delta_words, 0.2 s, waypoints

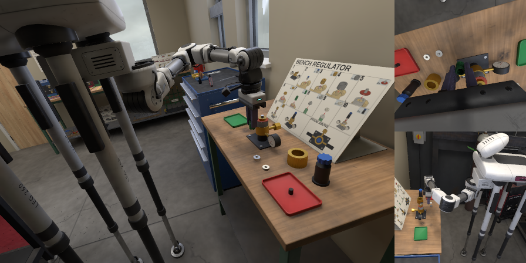R 151 315 615, 0 100 0, -22 0 98, 20. Base. Camera 1282, -8 46 89, 99 17 0

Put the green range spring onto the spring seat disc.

R right 25 up 28 away 25 tipaway 0 close 20 B500500500
